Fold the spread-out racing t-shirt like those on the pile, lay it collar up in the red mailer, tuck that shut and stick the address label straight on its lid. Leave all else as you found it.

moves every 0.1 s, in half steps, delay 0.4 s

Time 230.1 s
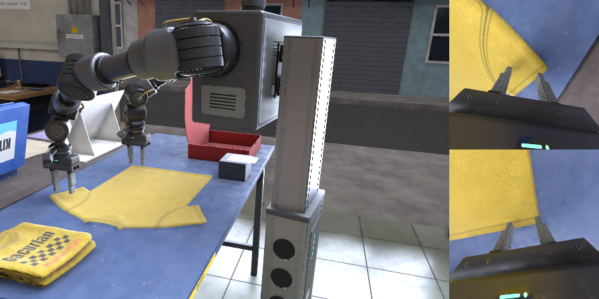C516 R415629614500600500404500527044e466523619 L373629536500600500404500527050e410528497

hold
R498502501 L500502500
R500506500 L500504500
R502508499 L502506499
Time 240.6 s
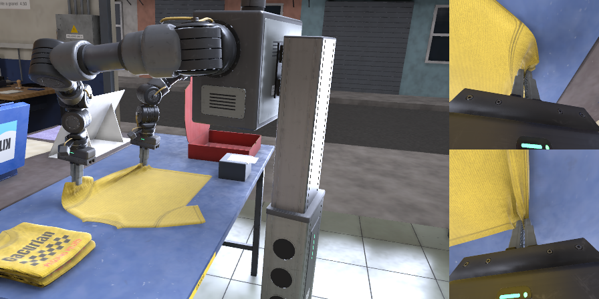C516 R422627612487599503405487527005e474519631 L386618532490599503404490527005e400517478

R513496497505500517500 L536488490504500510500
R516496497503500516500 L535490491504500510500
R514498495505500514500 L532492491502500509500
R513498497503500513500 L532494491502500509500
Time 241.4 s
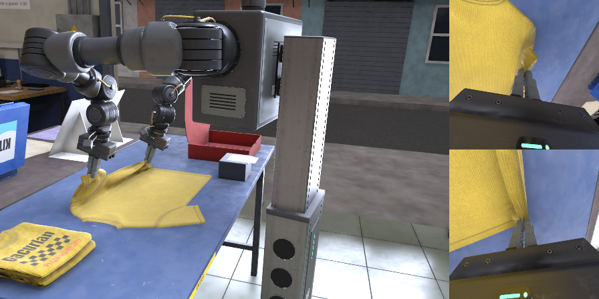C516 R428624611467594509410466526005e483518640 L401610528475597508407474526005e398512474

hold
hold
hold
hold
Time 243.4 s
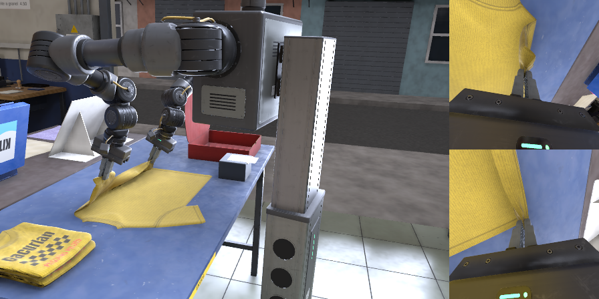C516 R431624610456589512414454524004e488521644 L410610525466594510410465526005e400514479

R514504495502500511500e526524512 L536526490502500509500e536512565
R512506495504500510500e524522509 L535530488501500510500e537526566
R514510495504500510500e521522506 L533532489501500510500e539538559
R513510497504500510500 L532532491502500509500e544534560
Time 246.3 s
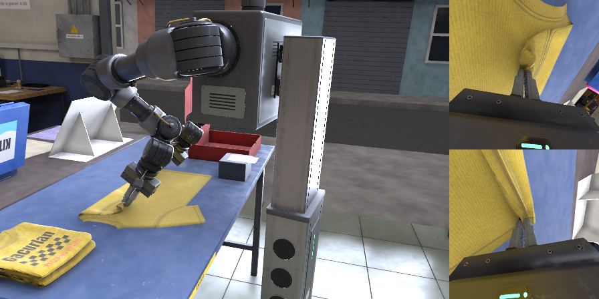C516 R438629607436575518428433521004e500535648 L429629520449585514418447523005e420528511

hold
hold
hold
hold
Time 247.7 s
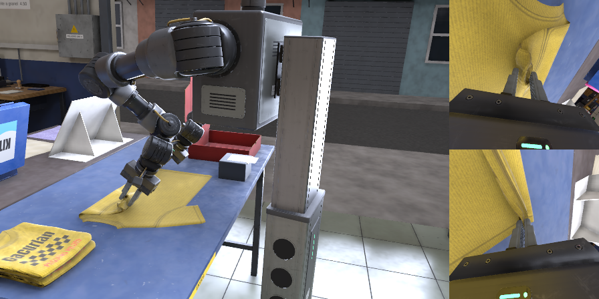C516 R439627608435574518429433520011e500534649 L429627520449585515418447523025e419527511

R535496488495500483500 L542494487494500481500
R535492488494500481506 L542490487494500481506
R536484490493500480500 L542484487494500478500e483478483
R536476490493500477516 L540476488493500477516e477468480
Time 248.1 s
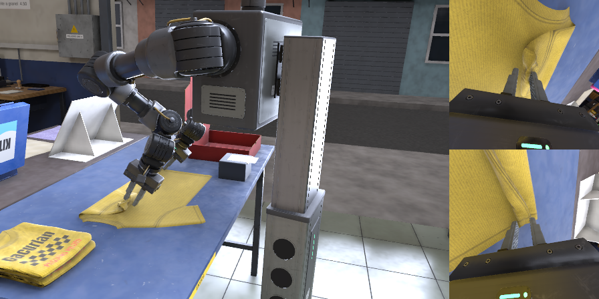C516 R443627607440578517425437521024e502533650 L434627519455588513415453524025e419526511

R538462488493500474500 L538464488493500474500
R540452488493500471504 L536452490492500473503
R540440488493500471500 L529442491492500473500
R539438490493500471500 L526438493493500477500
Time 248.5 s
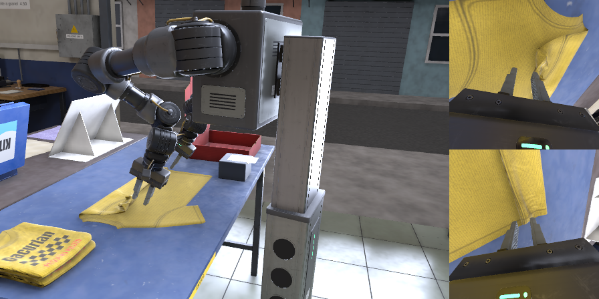C516 R450624604450586513417449523033e501529650 L442624516468594510409467526037e416523508

R526458493496502480500 L514458495495500486500
L507484499
hold
R500500500
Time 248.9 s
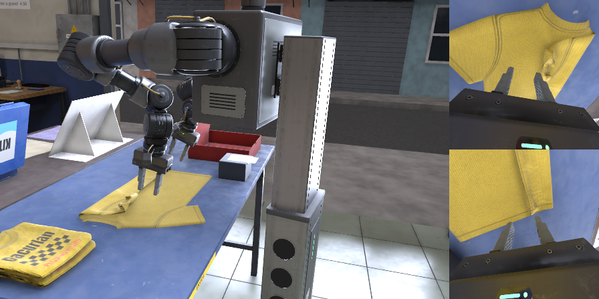C516 R458614602467594508409466525044e495518649 L449614514486599504405485527044e410514501

hold
hold
hold
L500500497
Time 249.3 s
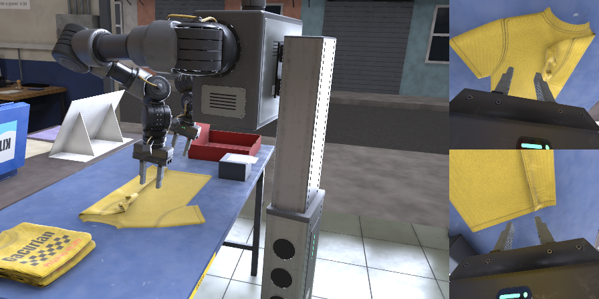C516 R460610602473596507408472526044e492512648 L451610514490599503404490527044e408509498

R502500499
hold
hold
hold
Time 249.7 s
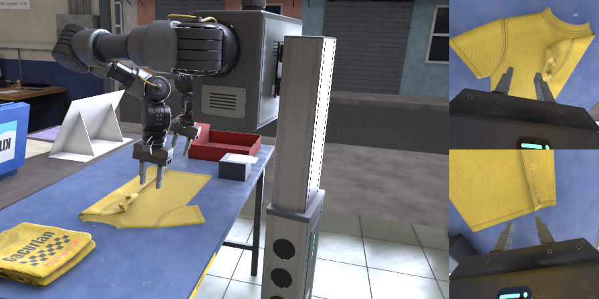C516 R461610601473596507408472526044e492511648 L450610514490599503404490527044e408509498

L489500502500500497460
L478502506499500496460
L467504508499500496460
L461506510499500496472
L454508511499500493500
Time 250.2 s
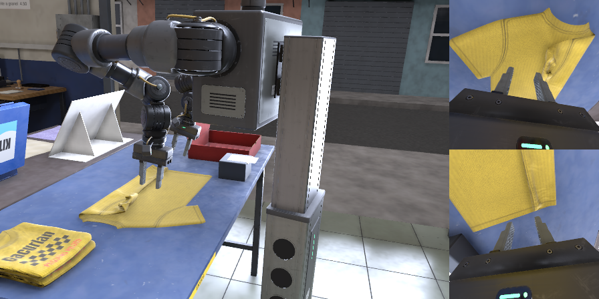C516 R461610601473596507408472526044e492511648 L450610514490599503404490527044e407509498

R500500500 L452512513499500493500e477496453
L450516512499500493500
L447518515499500493500
L442522516498500494500
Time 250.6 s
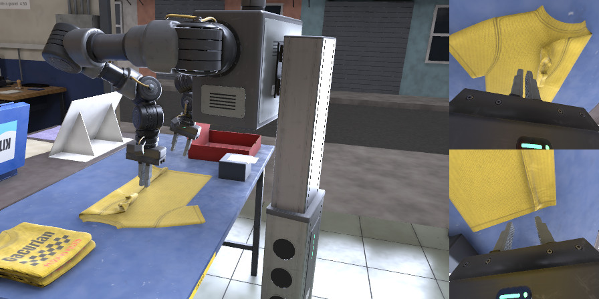C516 R461610601473596507408472526044e492511648 L445611515493600502404493527000e404508491

L442528516499500496500
L445534516
L449540515
L464544510e502546490
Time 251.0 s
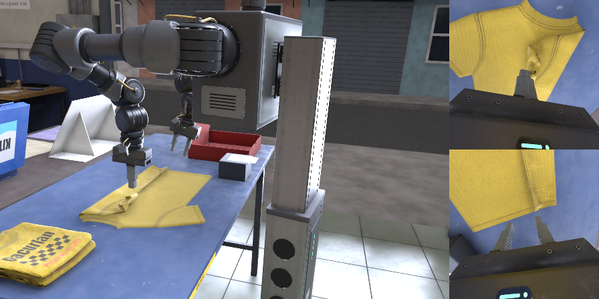C516 R461610601473596507408472526044e492511648 L434614518498600501404498528000e400509482

L478546506e503548492
L491542502e505540496
L496536501
L498522501
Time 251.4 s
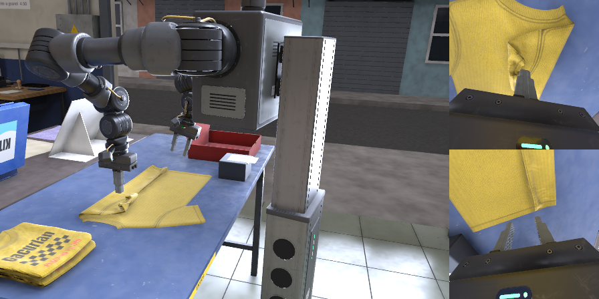C516 R461610601473596507408472526044e492511648 L423621521500600500404500528000e400513479

hold
hold
hold
hold
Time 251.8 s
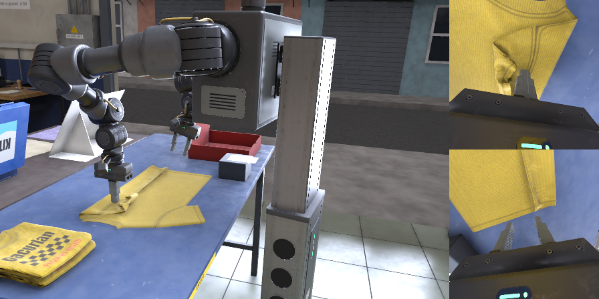C516 R461610601473596507408472526044e492511648 L420629522500600500404500528000e400522478

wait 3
L509500498
L520500496
L526500493499498498500
L529500493
L530500492
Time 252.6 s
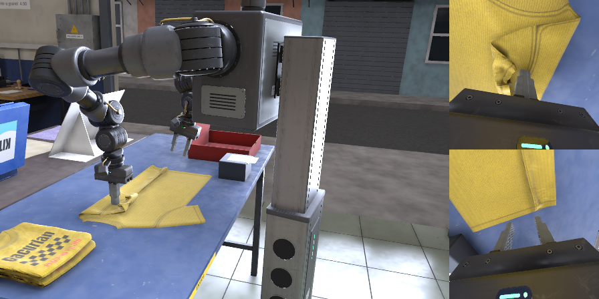C516 R461610601473596507408472526044e492511648 L420631522500600500404500528000e401522478

L532502491
L532502488
L533500487
L535500488
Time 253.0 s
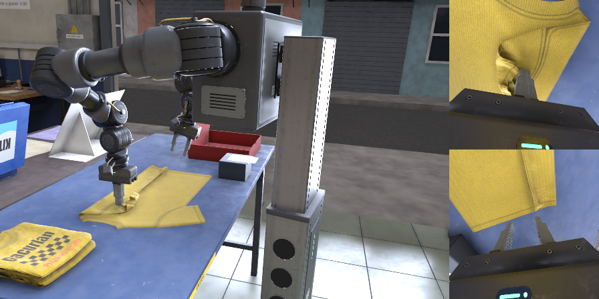C516 R461610601473596507408472526044e492511648 L424631521501600500404501527000e401523478

L536500490
L538500488e506504513
L538500485
L538500485
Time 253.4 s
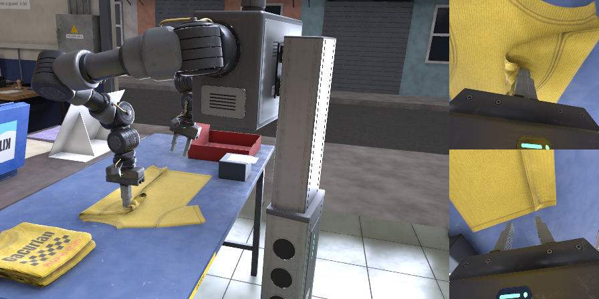C516 R461610601473596507408472526044e492511648 L431631519501600500404501527000e401525478

L538500485
L536500487
L536500487498500501500
L536498487
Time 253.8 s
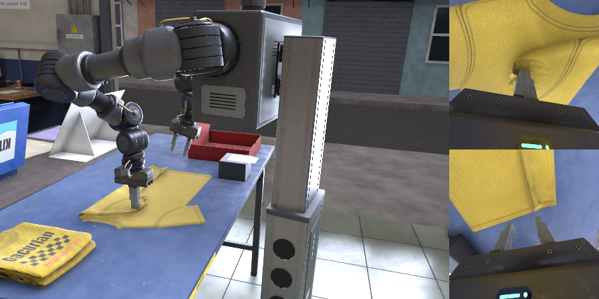C516 R461610601473596507408472526044e492511648 L438631516500600500404500527000e402526480

L535494488
L533488489
L532482491
L530478492
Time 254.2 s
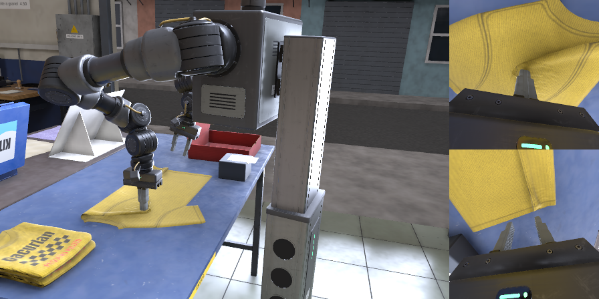C516 R461610601473596507408472526044e492511648 L446631513500600500404500527000e404529482

L529478493
L529478493e508488527
L527480495e509488529
L524482494e508488527
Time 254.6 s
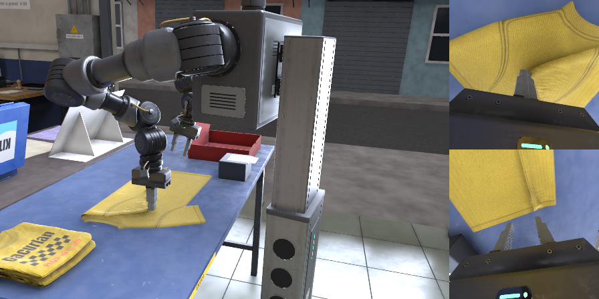C516 R461610601473596507408472526044e492511648 L453629511500600499404500527000e405530486

L523482496
L522482494
L520484496
L513490497
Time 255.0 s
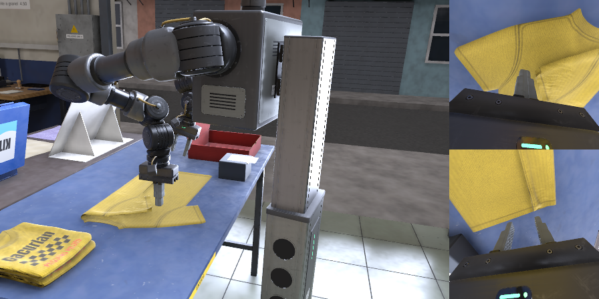C516 R461610601473596507408472526044e492511648 L458624510500600500404500527000e407528491

hold
hold
hold
R514500495499500496494 L509500498500500500538
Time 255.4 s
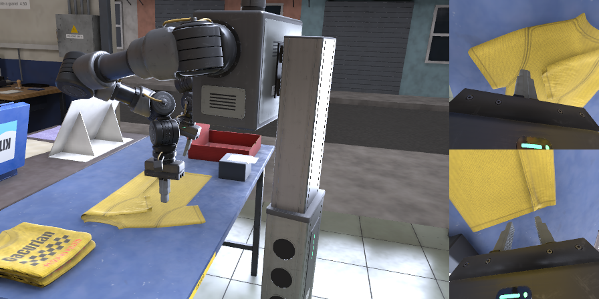C516 R461610601473596507408472526044e492511648 L463621509500600499404500527000e409526496

R530502492499500493500 L522500494
R543504489496500490500 L533500492
R549506486497498487500 L539502493
R553510485495500486500e495498497 L542504490
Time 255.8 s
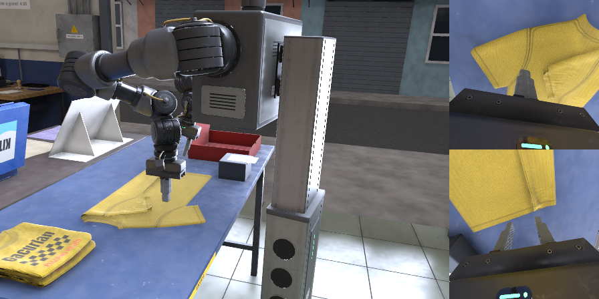C516 R461610601473596507408472526044e492511648 L463620509500600499404500527000e409526497

R555514484495500483500e493504495 L542506490503500500500
R552518483494500481500 L542508490
R548522485495500483500 L542512490500502500500
R542532487497500487500 L540516491
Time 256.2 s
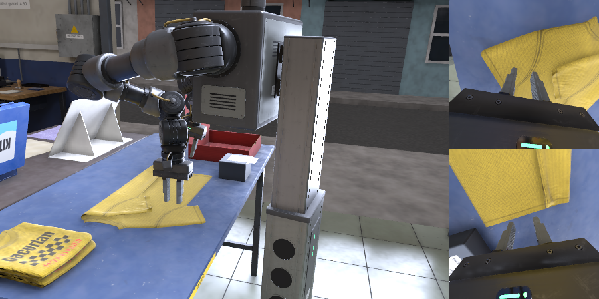C516 R468611599480598505406479526038e492512648 L469620508500600499404500527029e413528502

R538542488498500489500e507548499 L537522491
R530554492498500491500e521564503 L532528491
R524558494498500494500 L526532493
R517554495498500494500 L520530493
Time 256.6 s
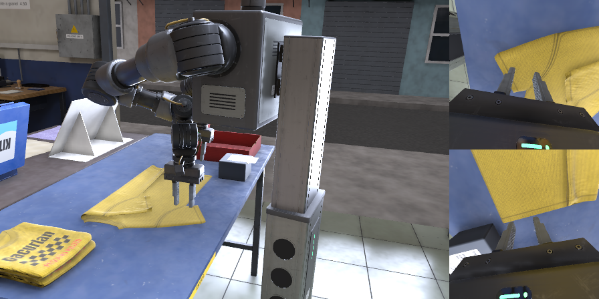C516 R480615596492600502404492527038e491514648 L479623506500600500404500527038e420533510

R513544497 L514524495
R507526496 L507514496
hold
hold
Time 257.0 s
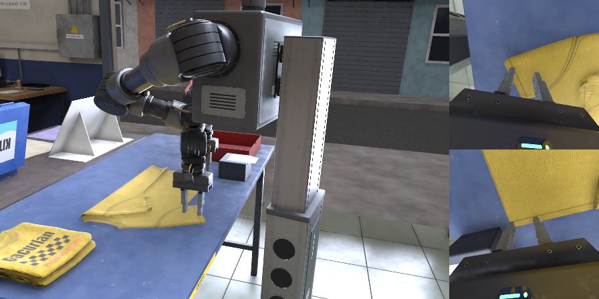C516 R486626594498600500404498527038e494525648 L485628504500600500404500527038e427540513

R500500500
hold
hold
hold
R498500501
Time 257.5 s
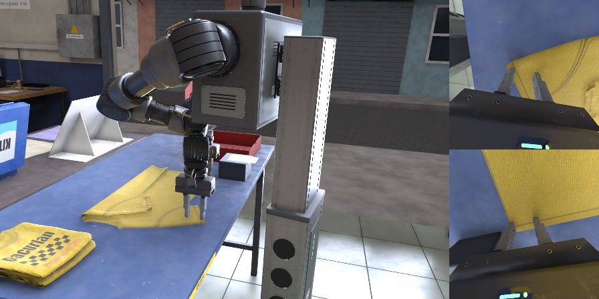C516 R487631594500600500404500527038e496530647 L486631504500600500404500527038e429544513

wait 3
R500500500
R500502500 L502502499
R500504500 L502504499
R500506500 L501506502
R500506500 L500506500
L500504500
R500504500 L500504500
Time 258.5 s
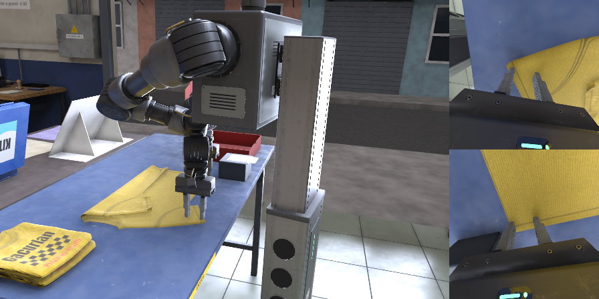C516 R487631594499600500404500527038e496530647 L486631504500600500404500527038e429544513

R500504500 L500506500
R500504500 L500506500
hold
hold
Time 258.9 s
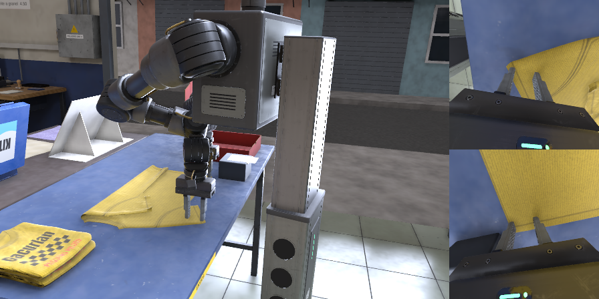C516 R487632594500600500404500527038e496531647 L486632504500600500404500527038e429545512

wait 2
R500504500499500498494 L498504501500500500493
R497504500 L496504501
R494504502500500500490 L494504502500500500490
R493504501 L493504501
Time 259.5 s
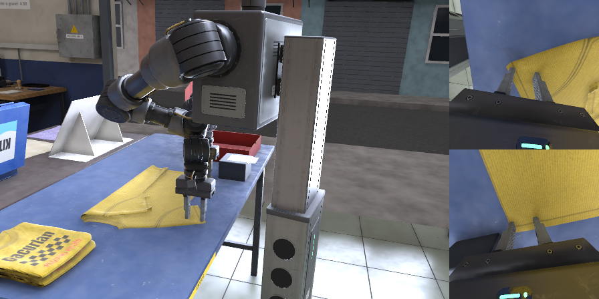C516 R487632594499600500404499527038e496531647 L486632504500600500404500528038e428545512

R493504501500500500496 L491504502500500500492
R491504502 L489504502
R491504502500500500494 L490504504500498500495
R491504502 L491504502
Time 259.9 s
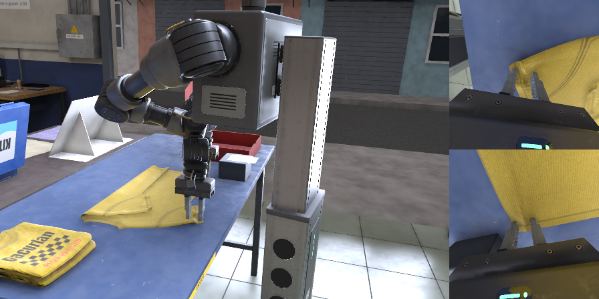C516 R486632594500600500404500527025e496531647 L486632504501600500404500528028e428545511

R493504501500500500495 L491504502501500502495
R491504502 L490504501
R491504502499500498496 L490504501500500500497
R491504502 L490504501
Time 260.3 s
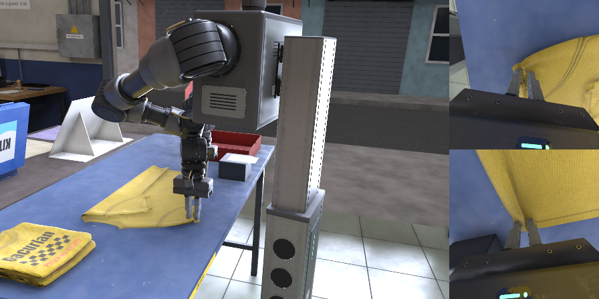C516 R485632595500600500404500527016e496531647 L485632504501600500404501527016e426544510

R493504501500500500500 L491504502498500501495
hold
R496504501
hold
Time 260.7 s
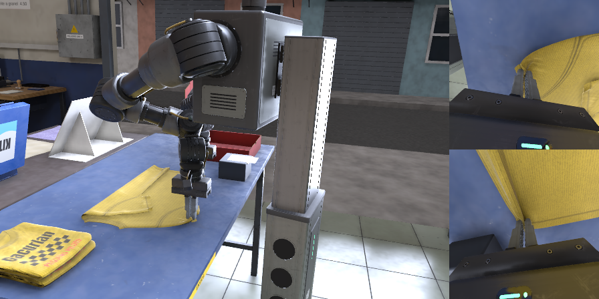C516 R484632595500600500404500527006e495530647 L483632505501600501404501527006e425544509

R498506501
hold
R498504501
hold
hold
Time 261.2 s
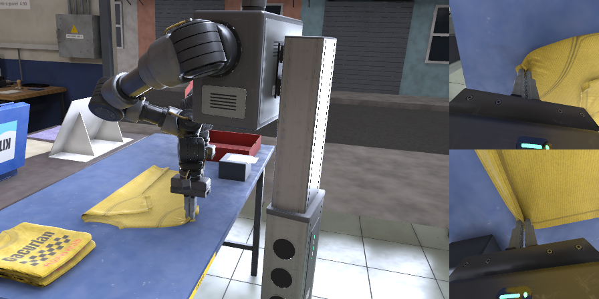C516 R483632595500600500404500527006e495530647 L483632505500600500404500527004e424543509

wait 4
R498506501
hold
L497506500
R498504501
L497504500
hold
R500506500
hold
R498504501
hold
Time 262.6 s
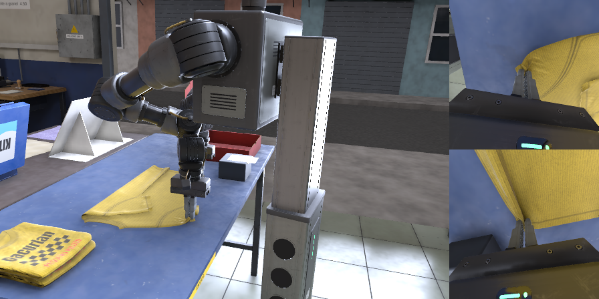C516 R483632595500600500404500527006e495530647 L482632505500600500404500527004e424543508

hold
hold
R500506500
hold
hold
R500504500
hold
hold
hold
hold
R500506500
hold
hold
R500504500
L499506498
hold
R500506500 L499504498
hold
R500504500
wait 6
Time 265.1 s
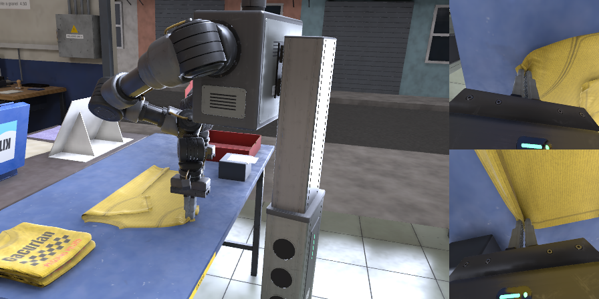C516 R483632595500600500404500527006e495530647 L482632505500600500404500527004e424543508

R500506500
hold
hold
R500504500
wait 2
R498502501500500497500 L497498500
R498500501 L496492501499500498500
R498498501499500496500 L493484501
R500496500 L491478502499500496500
R497494500499500496500 L490474504
R497492500499500496500 L489472502499500496500
R497492500499500496500 L486472502
